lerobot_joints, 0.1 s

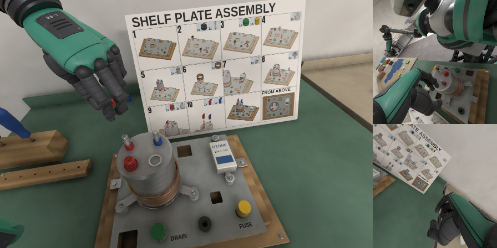R joints 45 75 11 121 91 -98 13, 428 -331 277, 1 0 -100, 94 34 1, 10, tips 18 29 107, 17 65 108, 6 44 74, -10 40 66, -22 39 59. L joints 64 67 -15 121 129 -105 -43, 336 224 253, 3 -2 -100, 26 96 -1, 28, tips 15 -25 124, 24 -69 125, 6 -69 125, -10 -40 66, -21 -39 59. Torso joints 174. Base. Head 16 34. Camera 178 25 417, 66 23 -72, 27 -96 -6
{"right_j1.pos": 44.7, "right_j2.pos": 74.6, "right_j3.pos": 10.6, "right_j4.pos": 120.6, "right_j5.pos": 90.9, "right_j6.pos": -98.0, "right_j7.pos": 13.4, "right_grip.pos": 11, "right_thumb_x.pos": 17.6, "right_thumb_y.pos": 29.0, "right_thumb_z.pos": 106.6, "right_index_x.pos": 17.5, "right_index_y.pos": 65.3, "right_index_z.pos": 108.3, "right_middle_x.pos": 6.3, "right_middle_y.pos": 43.5, "right_middle_z.pos": 74.0, "right_ring_x.pos": -10.0, "right_ring_y.pos": 40.0, "right_ring_z.pos": 65.9, "right_little_x.pos": -21.7, "right_little_y.pos": 39.1, "right_little_z.pos": 59.1, "left_j1.pos": 64.1, "left_j2.pos": 66.6, "left_j3.pos": -14.8, "left_j4.pos": 121.2, "left_j5.pos": 129.3, "left_j6.pos": -104.8, "left_j7.pos": -42.9, "left_grip.pos": 29, "left_thumb_x.pos": 14.5, "left_thumb_y.pos": -25.4, "left_thumb_z.pos": 123.9, "left_index_x.pos": 23.5, "left_index_y.pos": -68.5, "left_index_z.pos": 125.3, "left_middle_x.pos": 5.9, "left_middle_y.pos": -68.8, "left_middle_z.pos": 125.1, "left_ring_x.pos": -10.1, "left_ring_y.pos": -40.5, "left_ring_z.pos": 65.8, "left_little_x.pos": -21.2, "left_little_y.pos": -39.5, "left_little_z.pos": 59.3, "t1.pos": 173.9, "forward.pos": 0.0, "left.pos": 0.0, "turn_left.pos": 0.0, "pan.pos": 16.0, "tilt.pos": 34.1}

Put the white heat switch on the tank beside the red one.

{"right_j1.pos": 45.0, "right_j2.pos": 74.8, "right_j3.pos": 10.2, "right_j4.pos": 120.5, "right_j5.pos": 91.0, "right_j6.pos": -97.9, "right_j7.pos": 13.4, "right_grip.pos": 11, "right_thumb_x.pos": 17.7, "right_thumb_y.pos": 28.6, "right_thumb_z.pos": 106.6, "right_index_x.pos": 17.5, "right_index_y.pos": 64.6, "right_index_z.pos": 108.2, "right_middle_x.pos": 6.3, "right_middle_y.pos": 43.7, "right_middle_z.pos": 73.8, "right_ring_x.pos": -10.1, "right_ring_y.pos": 39.8, "right_ring_z.pos": 65.5, "right_little_x.pos": -21.2, "right_little_y.pos": 39.7, "right_little_z.pos": 58.6, "left_j1.pos": 65.3, "left_j2.pos": 69.3, "left_j3.pos": -16.9, "left_j4.pos": 112.7, "left_j5.pos": 126.4, "left_j6.pos": -106.6, "left_j7.pos": -50.0, "left_grip.pos": 29, "left_thumb_x.pos": 14.6, "left_thumb_y.pos": -25.2, "left_thumb_z.pos": 124.0, "left_index_x.pos": 23.5, "left_index_y.pos": -68.6, "left_index_z.pos": 125.3, "left_middle_x.pos": 5.9, "left_middle_y.pos": -68.8, "left_middle_z.pos": 125.0, "left_ring_x.pos": -10.1, "left_ring_y.pos": -40.3, "left_ring_z.pos": 65.7, "left_little_x.pos": -20.9, "left_little_y.pos": -39.5, "left_little_z.pos": 59.5, "t1.pos": 173.3, "forward.pos": 0.1, "left.pos": 0.0, "turn_left.pos": 0.0, "pan.pos": 16.1, "tilt.pos": 34.1}
